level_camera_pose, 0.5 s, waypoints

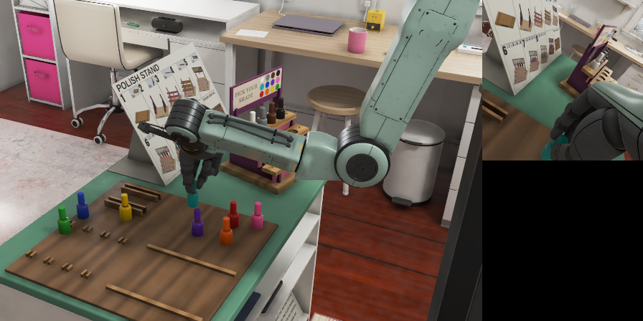R -98 689 1138, -15 99 7, 40 0 92, 5, tips 19 43 149, 31 66 150, 8 69 150, -13 50 69. Base. Camera 803, 1 48 88, 100 -2 0
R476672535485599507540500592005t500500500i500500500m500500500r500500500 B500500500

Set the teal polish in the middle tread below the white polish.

R495664557484599507540500592000t502512496i498493498m500494497r500502498
